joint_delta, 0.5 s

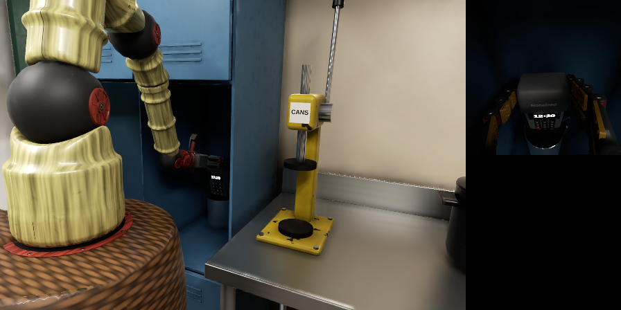R joints -21 16 82 53 -149 50 -16, 784 173 107, 97 -5 -24, -5 -100 2, 79. Torso joints 341. Camera -258 -426 404, 87 44 -22, 45 -89 2

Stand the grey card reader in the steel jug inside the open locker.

R518621420442535371465484
